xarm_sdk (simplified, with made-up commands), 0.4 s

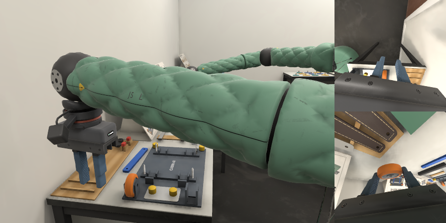R 862 -507 861, 39 47 -79, -78 63 -1, 63. L 883 485 954, 0 1 -100, 98 -17 0, 31. Base. Camera 645 860 1218, 19 -94 -29, -98 -19 -3
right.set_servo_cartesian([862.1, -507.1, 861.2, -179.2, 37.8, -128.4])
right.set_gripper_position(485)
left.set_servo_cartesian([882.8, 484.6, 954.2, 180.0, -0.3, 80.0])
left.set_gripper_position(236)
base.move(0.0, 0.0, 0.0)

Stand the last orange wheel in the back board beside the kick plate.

right.set_servo_cartesian([817.0, -399.7, 864.0, -179.8, 24.8, -109.3])
right.set_gripper_position(408)
left.set_servo_cartesian([884.5, 485.1, 952.2, 180.0, -0.3, 80.0])
base.move(0.0, -0.1, 0.0)
